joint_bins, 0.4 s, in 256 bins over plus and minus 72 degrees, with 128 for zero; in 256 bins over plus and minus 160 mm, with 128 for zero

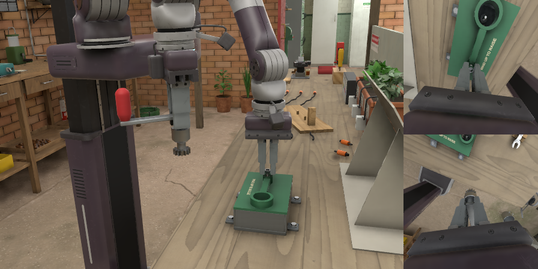R joints 30 14 31 116 1 20 108, 318 -336 240, -1 1 -100, 67 -74 -1, 18. L joints -42 66 19 60 0 36 147, 427 -143 87, 0 0 -100, -97 -25 0, 12. Torso joints 843. Base. Camera 628 -906 416, -41 86 -30, 91 41 -4

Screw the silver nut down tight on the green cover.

128 128 128 128 128 128 128 1 128 129 127 127 128 128 128 1 128 128 128 128
